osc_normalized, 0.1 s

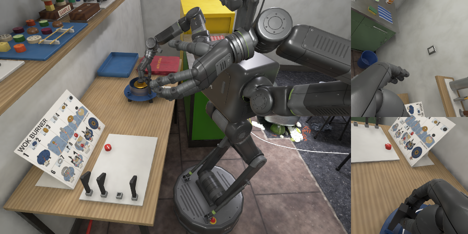R 214 -530 172, -5 29 -96, 97 24 2, 8, tips 15 36 124, 24 59 126, 6 59 125, -10 43 56, -22 42 51. L 378 215 684, 68 -72 -16, -63 -68 36, 96, tips 15 12 123, 21 -106 124, 4 -106 125, -13 -107 122, -28 -104 102. Base. Camera 527 593 901, -30 -67 -68, -91 42 -1

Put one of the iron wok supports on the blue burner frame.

[0.001, -0.001, -0.015, 0.000, 0.000, 0.000, 1.00, 0.000, 0.000, 0.000, 0.000, 0.000, 0.000, 0.000, 0.000, 0.000, 0.000, 0.000, 0.000, 0.000, 0.000, 0.000, 0.000, 0.000, 0.000, 0.000, 0.000, 0.000, -1.00, 0.000, 0.000, 0.000, 0.000, 0.000, 0.000, 0.000, 0.000, 0.000, 0.000, 0.000, 0.000, 0.000, 0.000, 0.000, 0.000, 0.000, 0.000]
